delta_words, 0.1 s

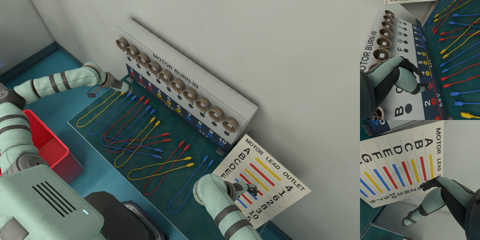R 236 790 104, 36 82 -45, 78 0 62, 81, tips 13 -10 103, 18 89 104, 3 90 105. L -209 885 594, 9 91 40, -98 0 22, 11, tips 13 -23 104, 13 -56 105, 5 -36 62. Base. Camera 1075, 3 89 45, 100 -4 0

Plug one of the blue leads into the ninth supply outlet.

R right 0t500500500i500500500 L left 3 down 40 away 23 tipaway 3 cw 8 tipright 1 open 1t500501500i500499500m500500500 B500500500
